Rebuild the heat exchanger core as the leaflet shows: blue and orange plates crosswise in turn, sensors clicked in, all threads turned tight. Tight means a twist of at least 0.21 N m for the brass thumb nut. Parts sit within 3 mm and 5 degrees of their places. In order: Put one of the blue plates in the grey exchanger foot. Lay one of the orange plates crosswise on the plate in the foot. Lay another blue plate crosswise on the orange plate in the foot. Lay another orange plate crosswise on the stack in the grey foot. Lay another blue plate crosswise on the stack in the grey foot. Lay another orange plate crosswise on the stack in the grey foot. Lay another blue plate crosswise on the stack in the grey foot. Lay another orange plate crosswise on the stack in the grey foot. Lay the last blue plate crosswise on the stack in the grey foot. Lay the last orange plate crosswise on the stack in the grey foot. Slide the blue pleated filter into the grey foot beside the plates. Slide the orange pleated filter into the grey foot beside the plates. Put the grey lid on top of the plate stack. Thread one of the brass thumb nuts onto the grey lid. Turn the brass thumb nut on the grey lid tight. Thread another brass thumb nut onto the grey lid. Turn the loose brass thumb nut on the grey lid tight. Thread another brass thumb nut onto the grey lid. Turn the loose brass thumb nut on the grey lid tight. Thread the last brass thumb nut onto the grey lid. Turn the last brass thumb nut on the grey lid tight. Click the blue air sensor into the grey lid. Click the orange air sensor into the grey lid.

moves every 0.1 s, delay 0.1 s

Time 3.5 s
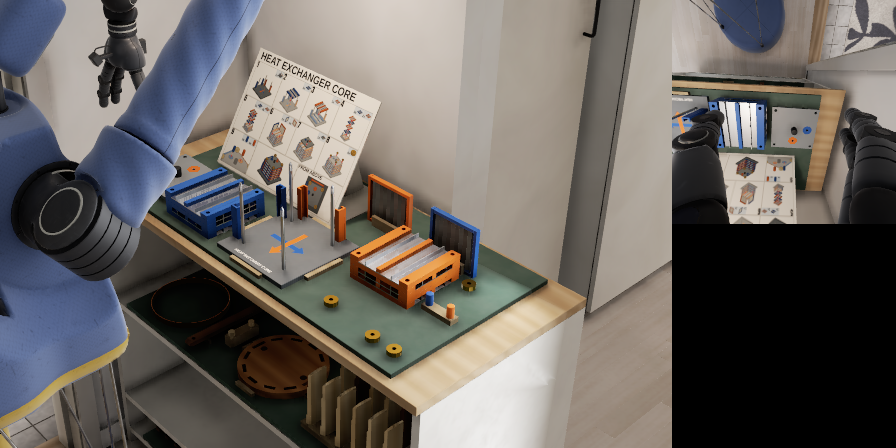C531 R390746772500600500433500574152t500408677i515590678m485590678e468634697

R499499500
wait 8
R499498499t500501500i500499500m500499500
R499493499t500509500i500491500m500491500
R500487499t500512500i500488500m500488500
R505487499t500511499i500489499m500489499
R513492497t500508499i500490499m500490499
R530503494t500507500i500489500m500489500
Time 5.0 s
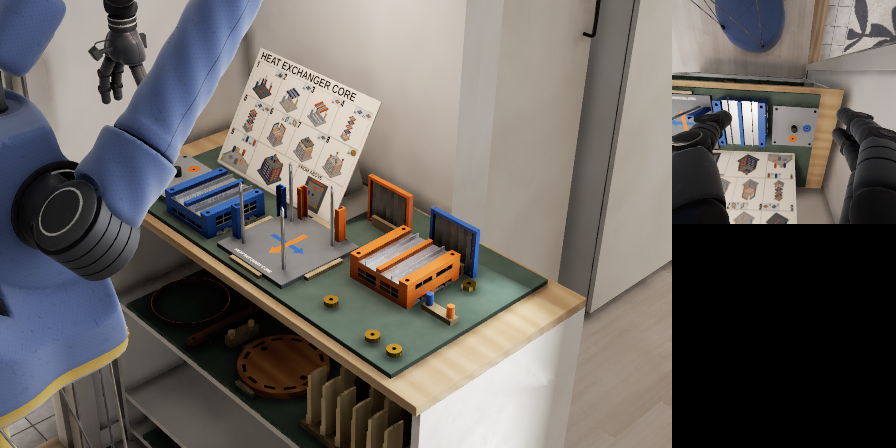C531 R392741772500600500433500574134t500421677i515577678m485577678e469632694

R547514491t500506500i500488500m500488500e532507481
R558531489t500506500i500488500m500488500
R559546488500499499500t500507500i500488500m500488500
R558557489t500508500i500488500m500488500e542533489
R553559490t500508500i500488500m500488500e538534491
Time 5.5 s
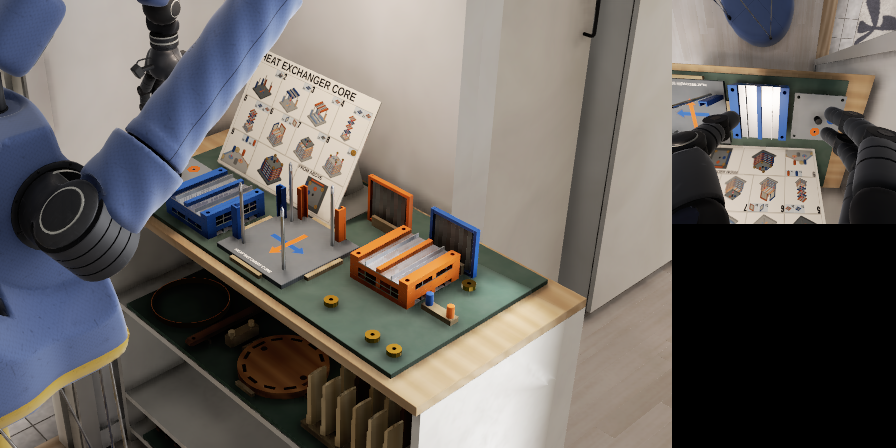C531 R418757767500600500432500574106t500431677i515559678m485559678e489642686

R538558492t500509500i500488498m500488498e530534497
R523552495t500509500i500488493m500488493e520532504
R509536498t500510500i500488488m500488488e510523507
R501520499t500510500i500487485m500487485e505513505
R498507499t500510499i500489489m500489489
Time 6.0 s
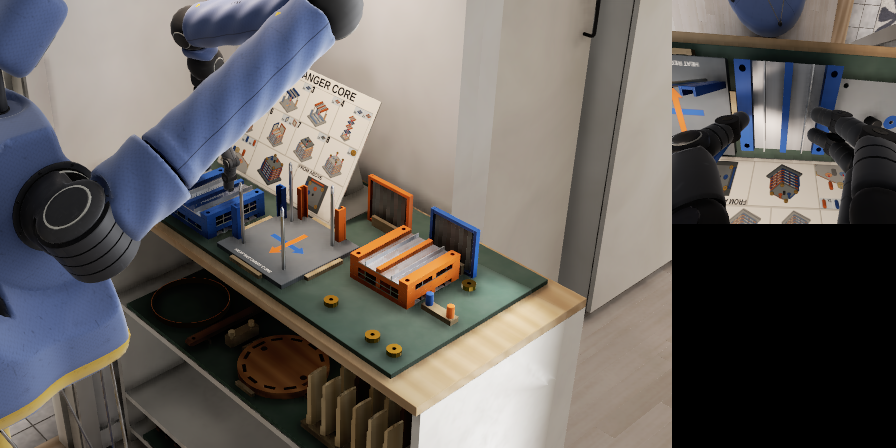C531 R434782765500600500432500574072t500445677i515539669m485539669e499655687

Rt500512491i500490494m500490494
R499499500t500512486i500491498m500491498
Rt500511484i500494499m500494499
Rt500510490i500494500m500494500
Rt500508495
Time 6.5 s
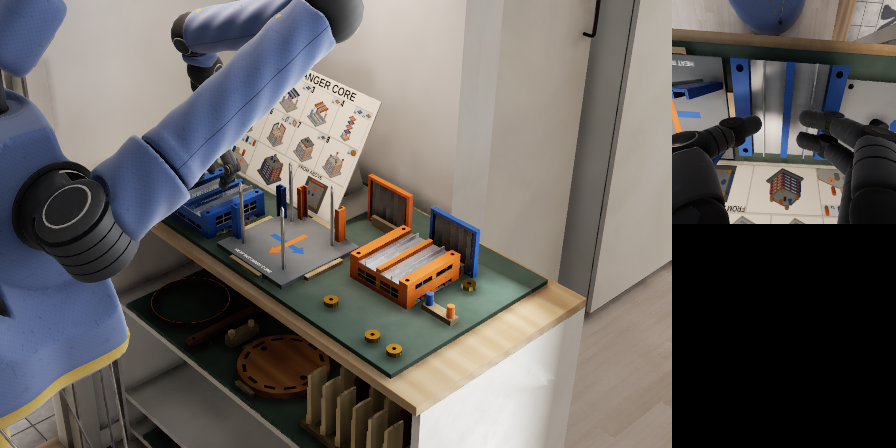C531 R434783764500600500432500574037t500465660i515525660m485525660e499656687

R497498500t500507499
R497498501t500506500
Rt500506500
Rt500503499i500499499m500499499
Rt500504498i500497498m500497498
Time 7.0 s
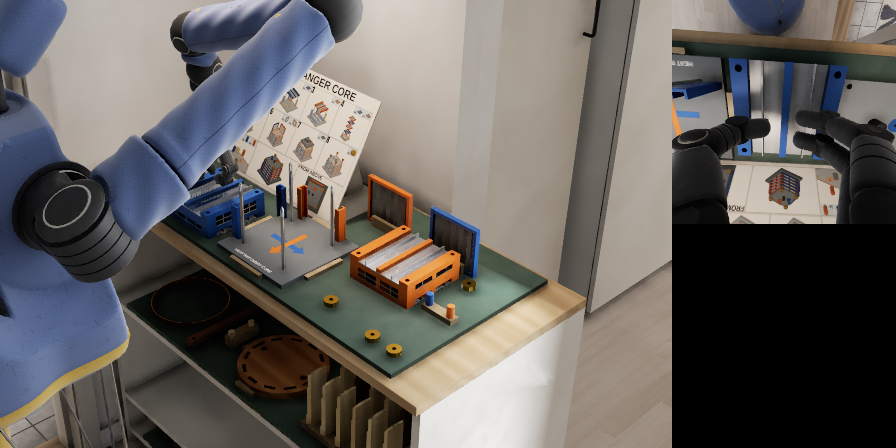C531 R433783765500600500432500574026t500474659i515522660m485522660e498656687

Rt500500499i500499500m500499500
R498503500t500502499i500498499m500498499
R499512502t500501501i500502501m500502501
R499516503t500501501
R499514502
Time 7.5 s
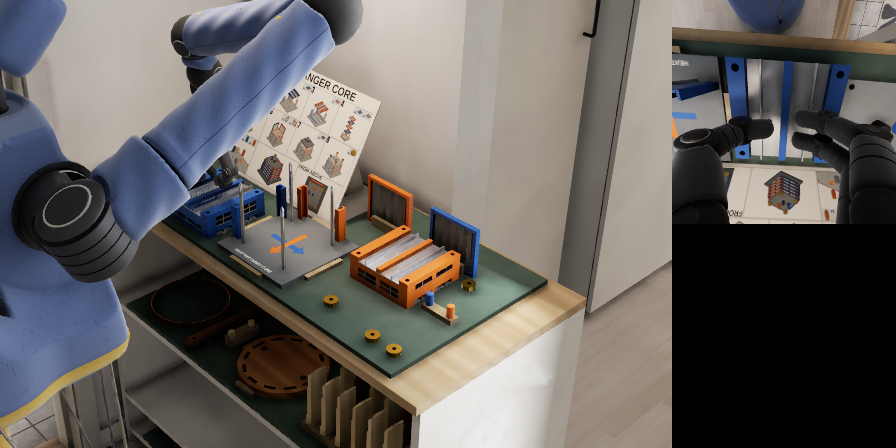C531 R433787765500600500432500574022t500477658i515521660m485521660e499659689

R498510500
R498508499
R498507500
R498508500
R499506500
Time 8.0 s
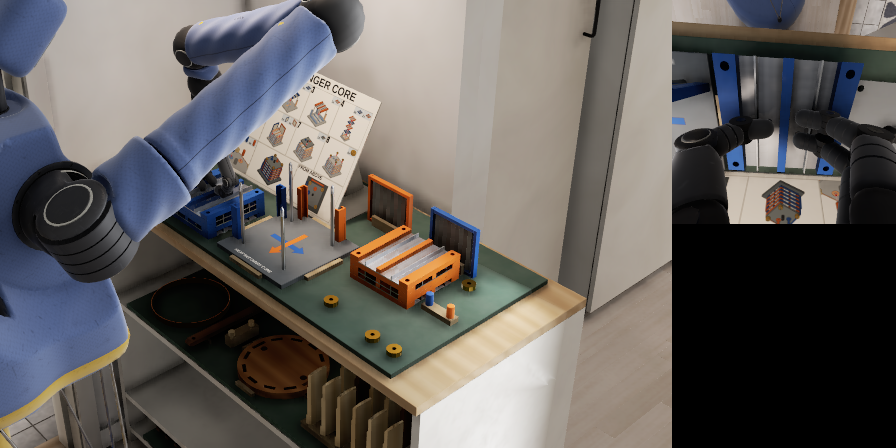C531 R433792765500600500432500574022t500477658i515522660m485522660e499662691

R499503500
Rt500499501
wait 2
R499501500t500499502
R499499500e500499500
Rt500498502e500499500
hold
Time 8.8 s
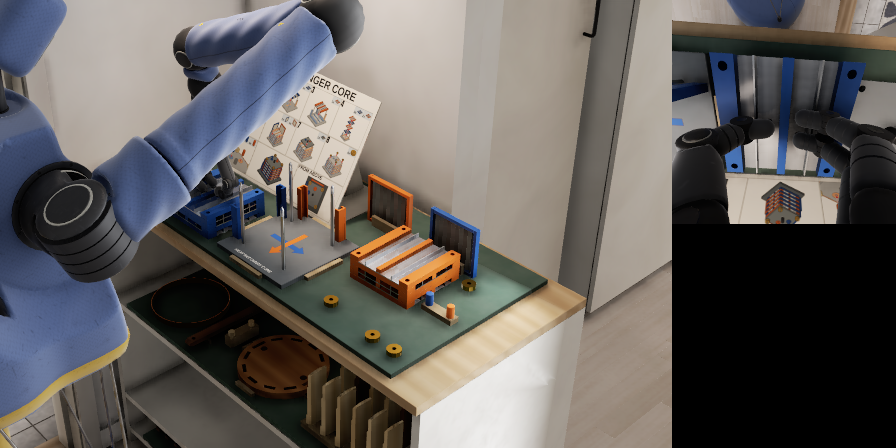C531 R433792765500600500432500574023t500477659i515522660m485522660e499662691

hold
Rt500504500i500496500m500496500
Rt500505500i500495500m500495500
Ri500495500m500495500
Rt500504500i500495500m500495500
Rt500503500i500495500m500495500
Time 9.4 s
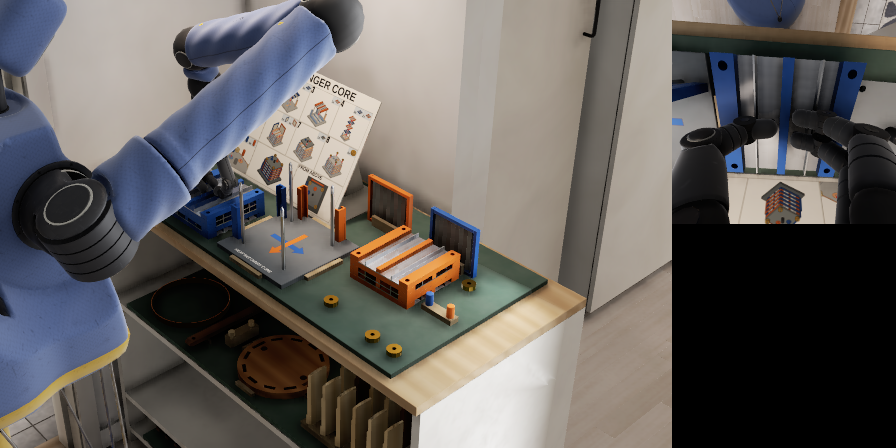C531 R433792765500600500432500574013t500482659i515517660m485517660e499662691

Rt500503500i500495500m500495500
Rt500503500i500495500m500495500
Rt500504500i500500499m500499500
Rt500500499i500499499m500499499
Rt500502498i500498499m500498499
Ri500497499m500497498
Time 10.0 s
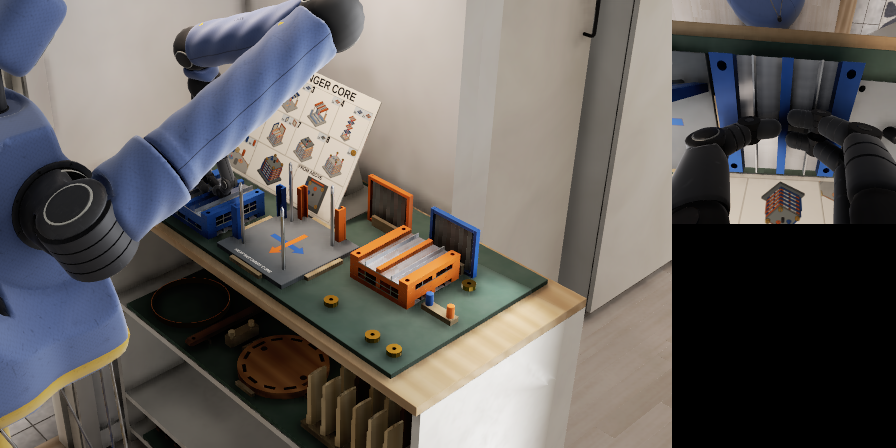C531 R433792765500600500432500574005t500485658i515512660m485512660e499662691

R499499500m500497499
R499498500t500503498i500497499
R499497500m500497499
R498496500t500504498i500496499m500496499
R498496500t500505497i500496498m500496498
R498496500i500495498m500495498
R499493500t500506497
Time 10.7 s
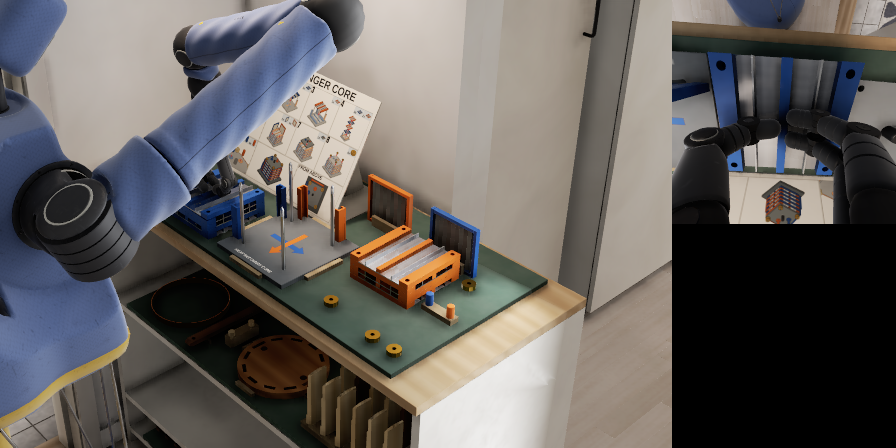C531 R433791765500600500432500574005t500485659i515512660m485512660e499661690

R499486500
R501470498e499483488
R504455495e500473479
R511444489e503468469
R518442484e506468463
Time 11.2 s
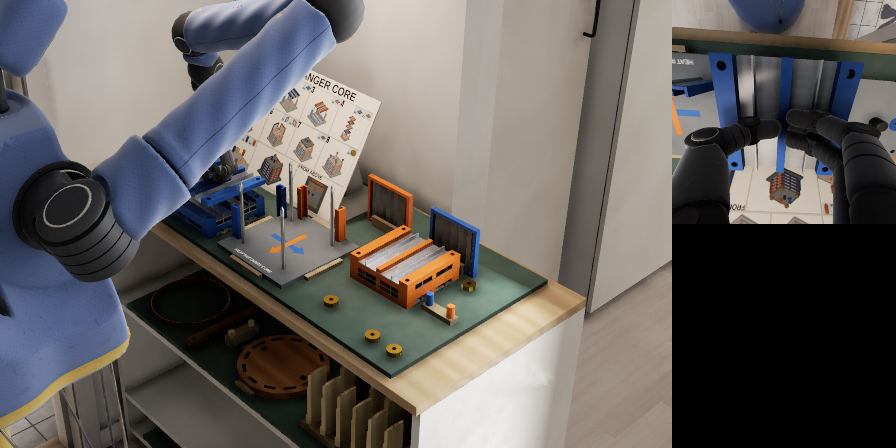C531 R435778764500600501432500574004t500485659i515512660m485512661e499650681

R522450481500498500500e509473461
R523463480499494500500e509479464
R524479479499484500500e509486468
R524490479499473500500e510490470
R524497479499464500500e509492472
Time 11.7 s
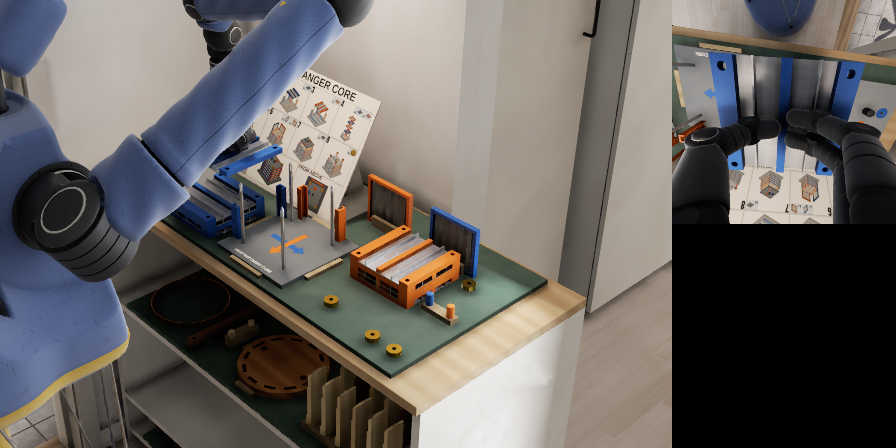C531 R447758753500600501421499562005t500485659i515512660m485512661e504640662

R523499478499458500500e508492473
R523499478500456499500e507493473
R523497479500457499500e507493472
R523498478499457500500e506494473
R523498479499457500500e505493473
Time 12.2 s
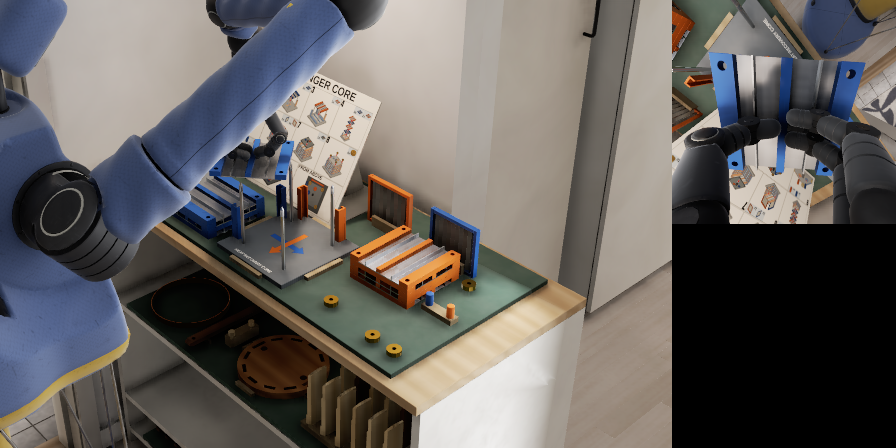C531 R460758742500600501400500491005t500485659i515512660m485512661e508635647

R522499480500459500500e505494474
R519499482500464499500e504496477
R513501487500474499500e504499485
R506504493500485499500e503502494
Re502502499
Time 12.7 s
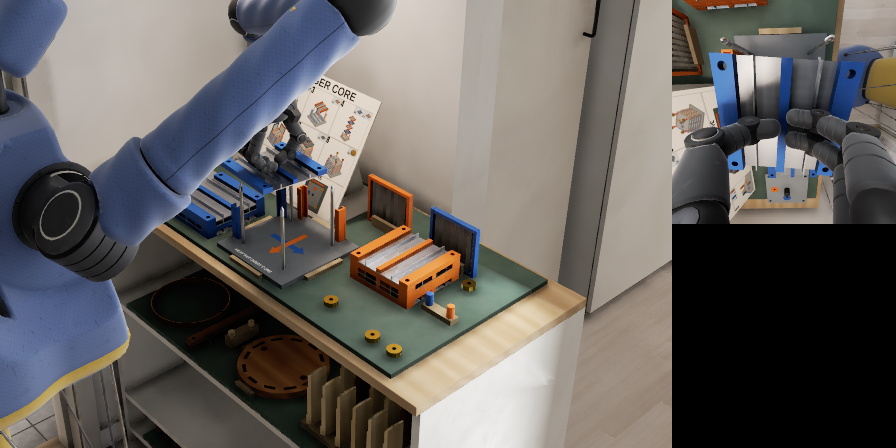C531 R471759733500600501425500434005t500485659i515512660m485512661e510633638

hold
R499498500
hold
hold
hold
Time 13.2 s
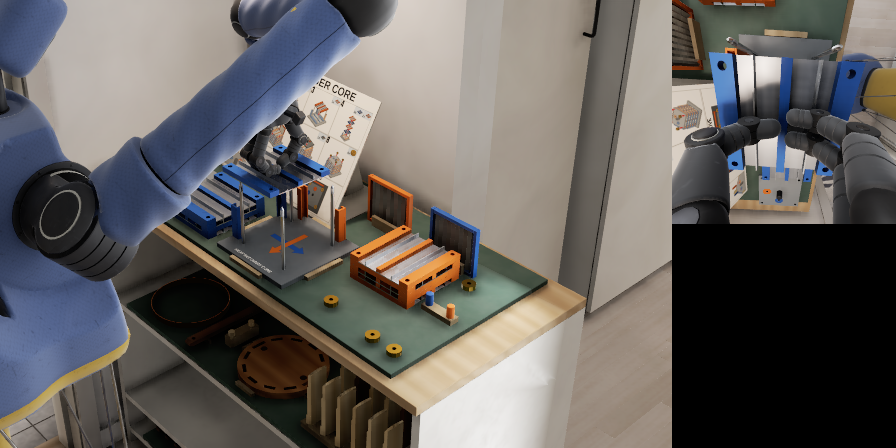C531 R471760733500600500426500433005t500485659i515512660m485512661e510633637

R503501496
R508503491499499500500
R512504487
R511505488
R506507493e507506493
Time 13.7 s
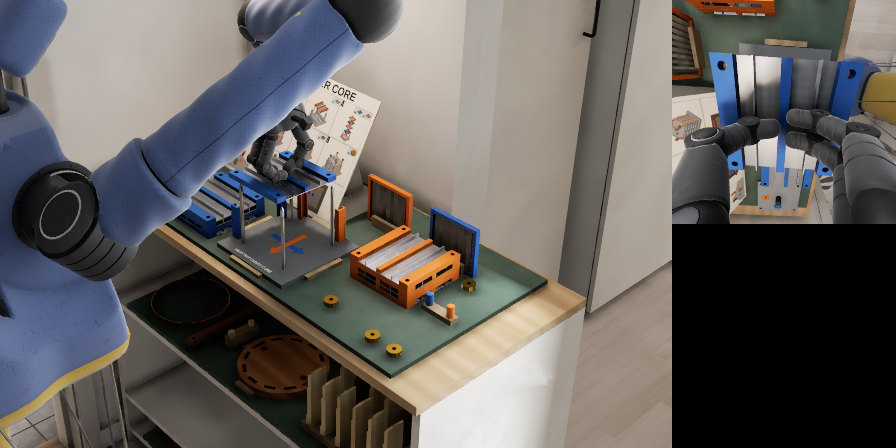C531 R476762729500600500426500432005t500485659i515512660m485512661e513635633

R501511498e505506501
R498517500e506509506
R498523500e508514508
R499532500e511519511
R499540500e513524514
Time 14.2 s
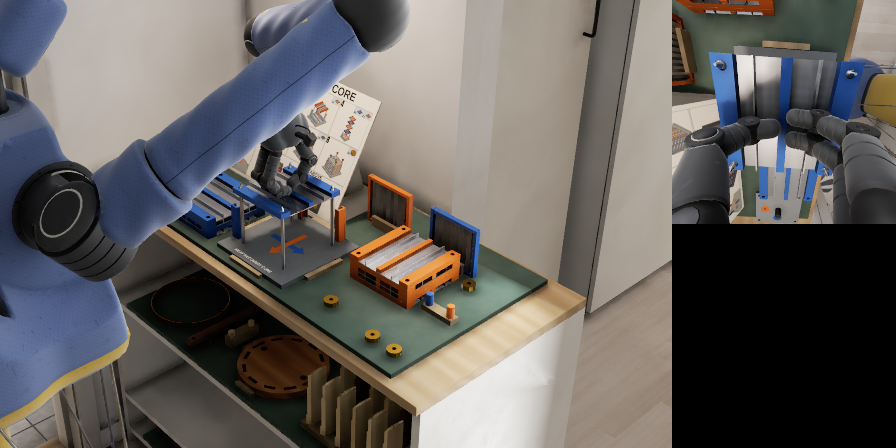C531 R477773728500600499426500432005t500485659i515512661m485512661e516641637

R498544499e513527516
R498543499e513528515
R498542500e512528515
R498538500e511526514
R498527499e508520509
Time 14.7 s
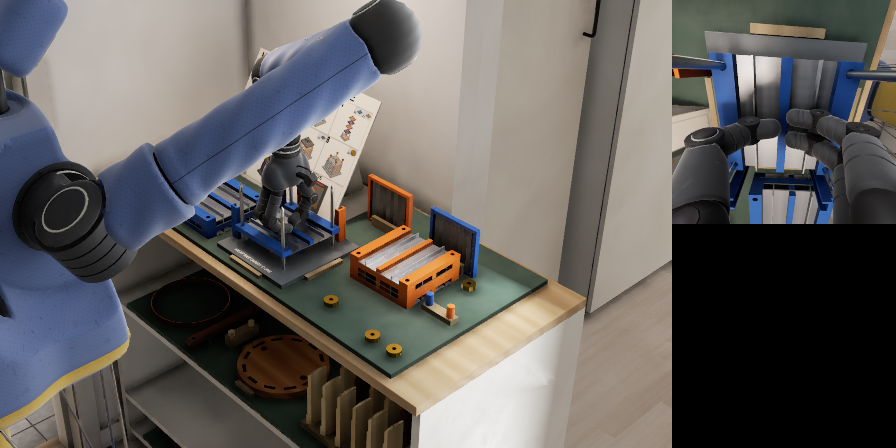C531 R477796728500600499426499432005t500485659i515512661m485512661e521654646

R499514499e505512504
R499505499e503507500
R498500500e502503499
Re502502499
hold
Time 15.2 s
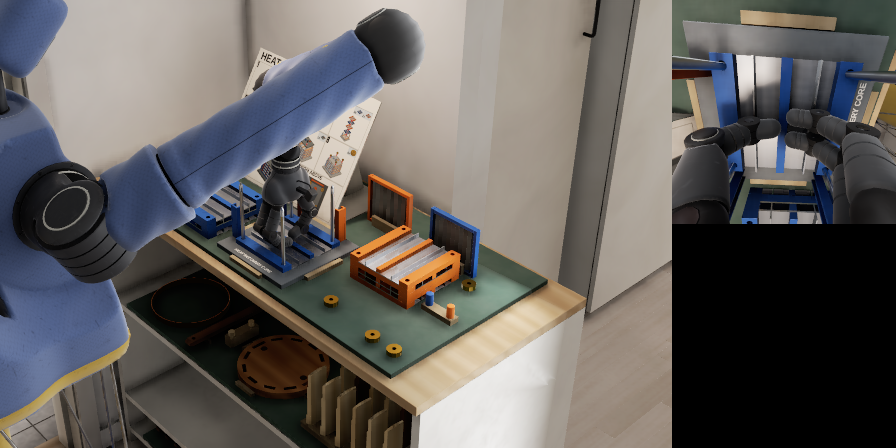C531 R477801728500600500426500432005t500485659i515512661m485512661e522657647

R499499500t500504497m500496498
Rt500501499i500499499m500499499
Rt500499500i500501500m500501500
R498494500t500498500i500503500m500503500
R498485500t500496500i500504500m500504500
R499467500t500491500i500510500m500510500
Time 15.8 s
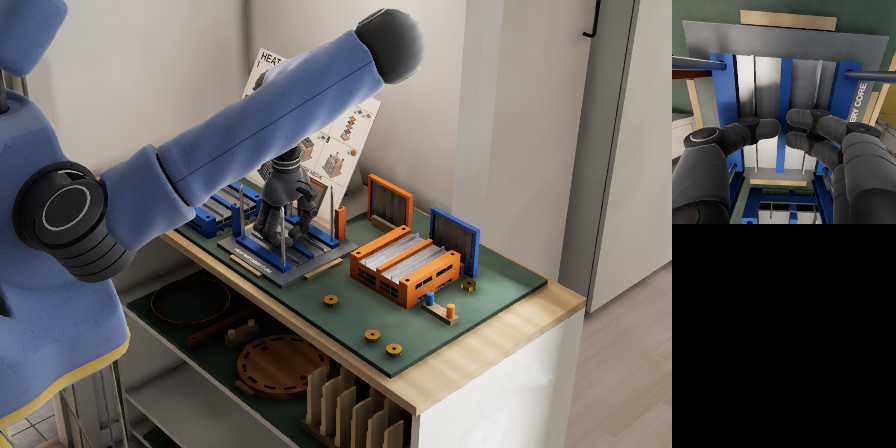C531 R477799728500600500426500432007t500483659i515513661m485513661e522656646

R500450500t500493500e491472479
R506439498500501500500e488465471
R513436494500504500500e489467464
R523438489500514500500e493474458
R531444486499525500500e497483457
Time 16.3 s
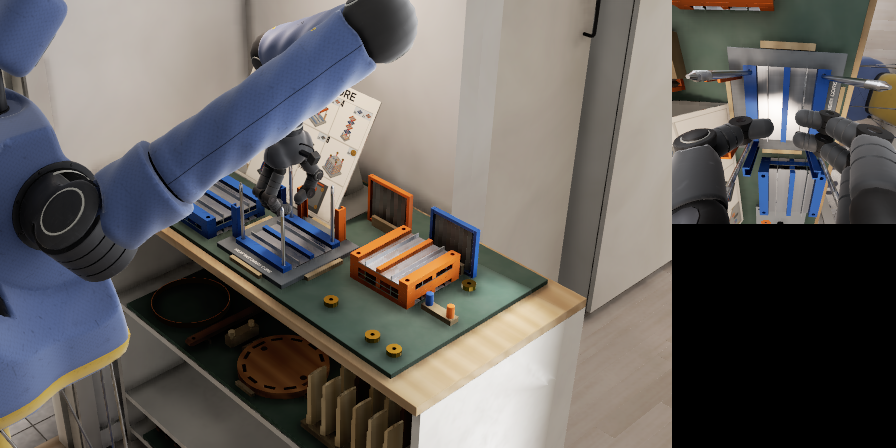C531 R481772726500600501423501436024t500476659i515522661m485522661e517639629

R536460484499536501500m500500499e502494462
R537477484499543500500e506503469
R537490483499546500500t500501500e509510474
R537497483499547499500e511514477
R536499483499547499500e511514478
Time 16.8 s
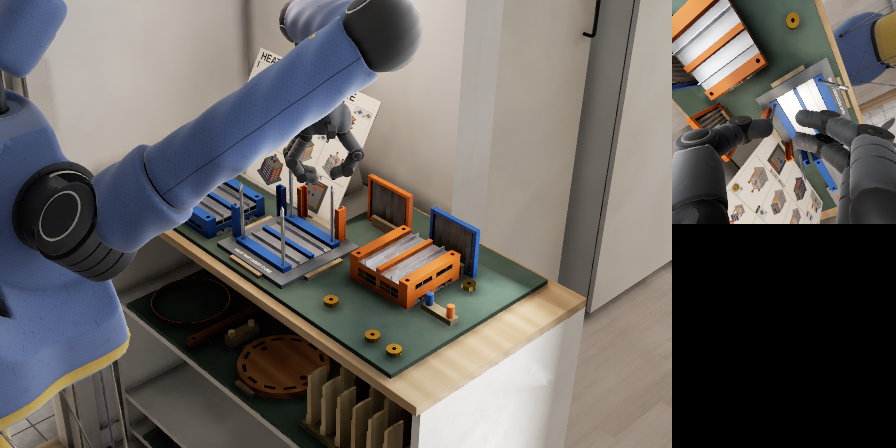C531 R502757717499600500400499510024t500476659i515523661m485522660e520641612

R536499483499545499500e510514479
R536499483499541499500e509513479
R536500483500534499500e508513480
R535503483500521499500e507512482
R535509483500510499500e507513484
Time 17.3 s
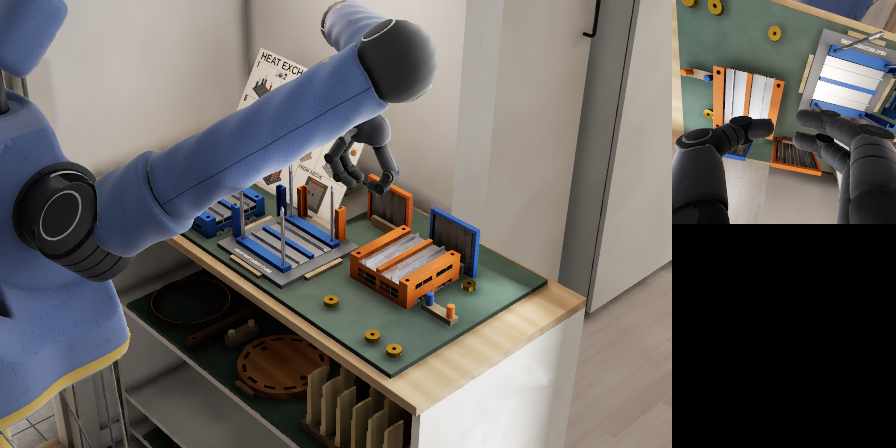C531 R520758709500600500426499567024t500477659i515523661m485522660e524647601

R535525483e511520488
R533541484e514527492
R524553488e516531498
R515553493500500499500e515530502
R505539496e510521503
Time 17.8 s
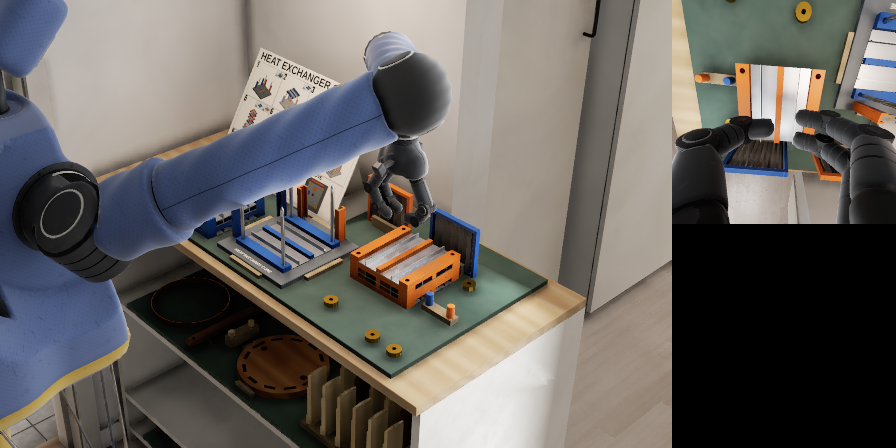C531 R537777702499600500429500571024t500477659i515523661m485522660e530659598

R500521499
R497508500
hold
hold
hold
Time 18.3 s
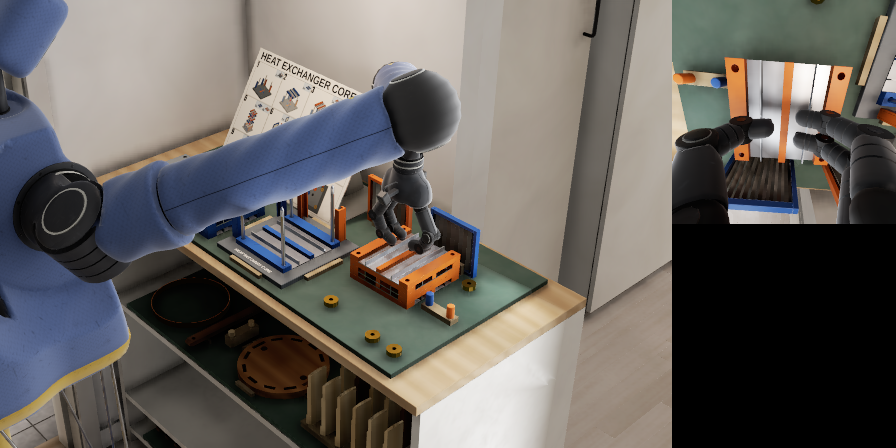C531 R538786701500600500430500571024t500477659i515523661m485522660e532662598

R499507502
R500515503500501500500
R500516502
R499510501
R498504500
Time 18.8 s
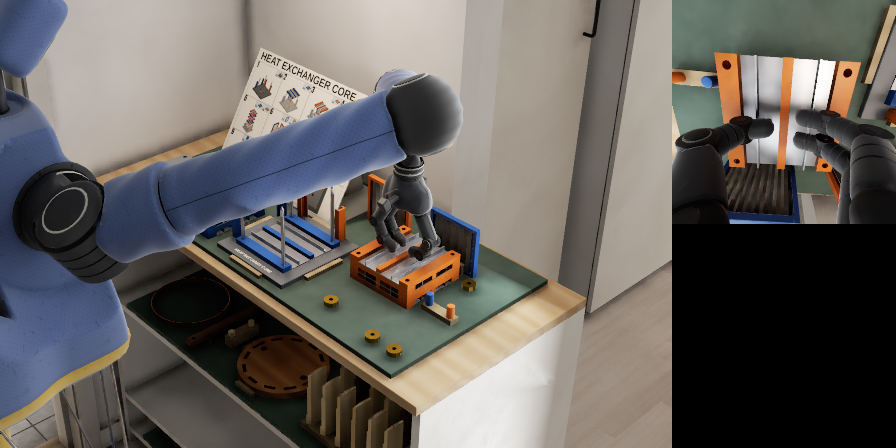C531 R538791702500600500430500572024t500477659i515523661m485522660e533665600

hold
hold
hold
Rt500504499i500495499m500496500
Rt500505500
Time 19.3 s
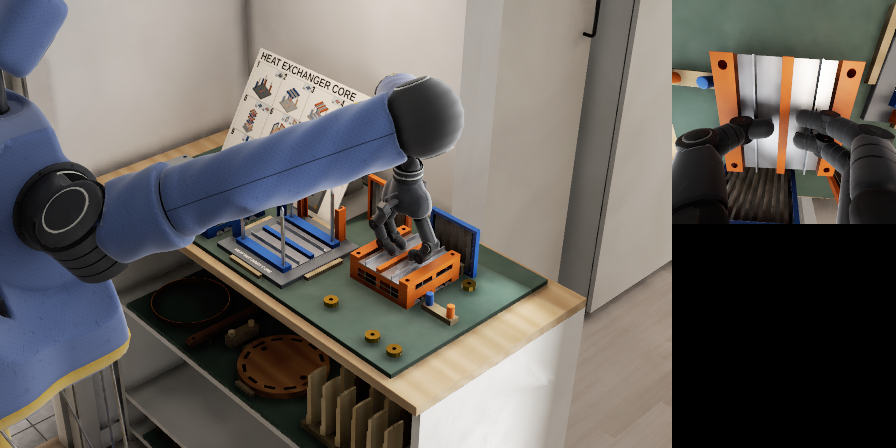C531 R538792702500600500430500572022t500477659i515522660m485522660e533666600

Ri500495500m500495500
Rt500503500i500495500m500495500
Rt500503500i500495500m500495500
Rt500503500i500495500m500495500
Rt500503500i500495500m500495500
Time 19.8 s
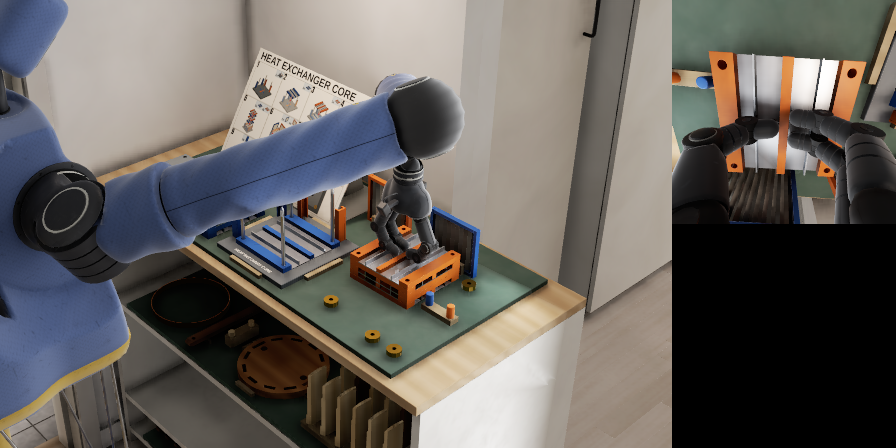C531 R538792702500600500430500572008t500483659i515514660m485514660e533666600

Rt500504500i500495500m500495500
Rt500504500i500501500m500495500
Rt500501499i500499499m500499499
Rt500502497i500498498m500498498
hold
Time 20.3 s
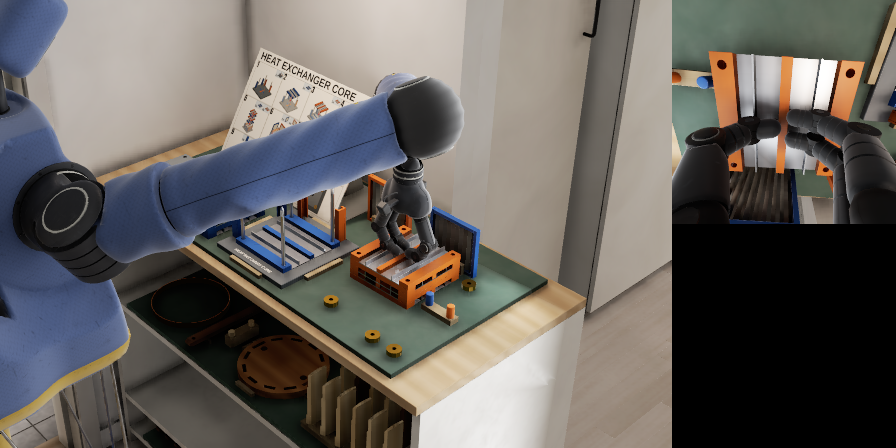C531 R538792702500600500430500572005t500485659i515512660m485512660e533666600

Rt500504498i500496499m500496499
R499498500m500496499
R499497500
R499497500t500506497i500495498m500496498
R499496500
R498496500t500507496m500495497
R498495500
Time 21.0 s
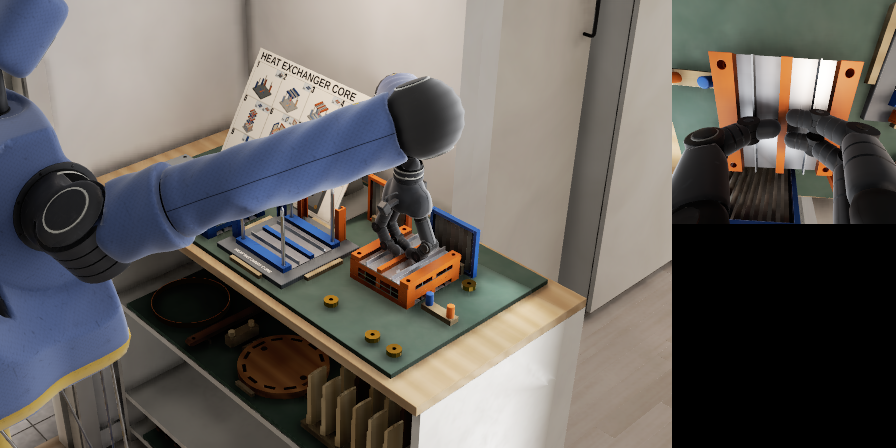C531 R538791702500600500430500572005t500485659i515512661m485512661e533665600

R498491500
R498485501
R494470503e494486499
R487455507e490477501
R472443516e487471507
